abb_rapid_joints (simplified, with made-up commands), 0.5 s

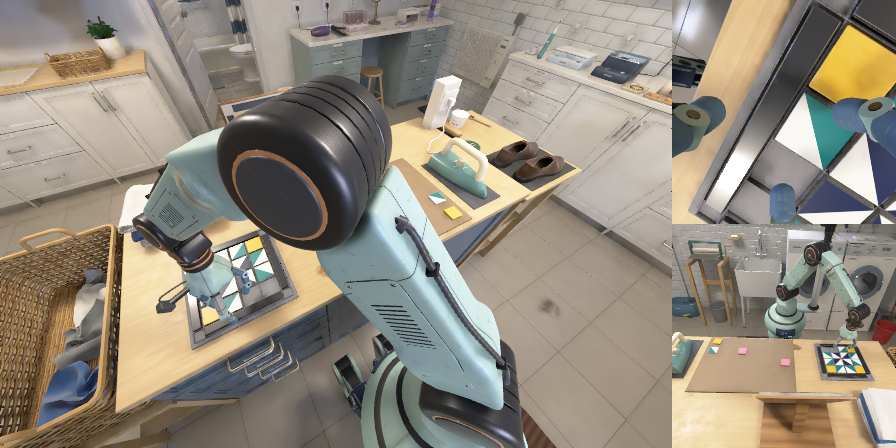R joints -38 26 97 4 60 37, 320 316 52, -26 0 -97, 97 -2 -26, 72, tips 0 -48 147, 37 20 147, -37 20 148. Torso joints 222. Base. Camera 41 175 601, 53 -29 -79, -48 -88 0
MoveAbsJ [-38.3,26.0,97.4,3.7,60.4,37.4], v10, fine, tool0;
g_MoveTo 71.8;
Set_thumb [0.0,-47.6,146.8];
Set_index [37.1,19.9,147.5];
Set_middle [-36.9,20.1,147.9];
Set_torso [221.5];
Set_base [0.0,0.0,0.0];

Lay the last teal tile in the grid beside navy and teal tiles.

MoveAbsJ [-25.0,15.8,109.9,2.8,58.7,25.1], v300, fine, tool0;
g_MoveTo 66.4;
Set_thumb [0.0,-40.6,146.8];
Set_index [35.5,20.5,147.0];
Set_middle [-35.9,20.1,146.9];
